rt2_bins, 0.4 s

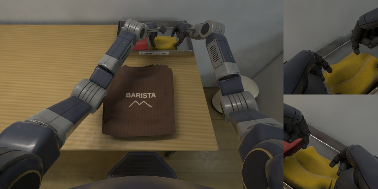R 724 -174 870, 19 31 -93, 96 16 25, 31, tips 15 15 124, 15 78 125, 6 44 74, -10 40 66, -21 39 59. L 725 -72 871, 20 -31 -93, -95 19 -26, 31, tips 15 -15 125, 16 -78 125, 6 -44 74, -10 -40 66, -22 -40 59. Base. Head 0 60. Camera 101 -1 1374, 49 0 -87, 0 -100 0

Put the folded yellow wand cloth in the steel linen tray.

0 123 127 130 128 128 128 173 128 128 128 128 128 128 128 128 128 128 128 128 128 128 128 123 129 130 128 128 128 173 128 128 128 128 128 128 128 128 128 128 128 128 128 128 128 128 128 128 128 128
